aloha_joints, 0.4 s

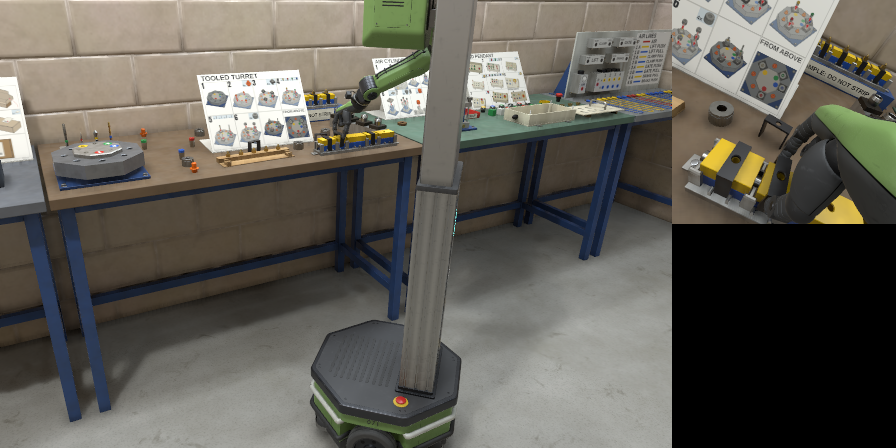R joints -37 48 101 -37 89, 310 -440 930, 16 14 -98, 70 -71 2, 27, tips 14 18 124, 19 74 126, 6 45 62, -11 43 56. Torso joints 928. Base. Camera -205 1550 1472, 23 -88 -41, -96 -26 3
[-0.644, 0.841, 1.770, -0.642, 1.545, 0.28, 0.014, 0.018, 0.124, 0.019, 0.074, 0.126, 0.006, 0.045, 0.062, -0.011, 0.043, 0.056, 0.928, 0.000, 0.000, 0.000]

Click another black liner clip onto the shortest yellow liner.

[-0.625, 0.813, 1.744, -0.628, 1.513, 0.12, 0.016, 0.049, 0.115, 0.020, 0.042, 0.115, 0.006, 0.044, 0.063, -0.011, 0.043, 0.056, 0.928, 0.000, 0.000, 0.000]
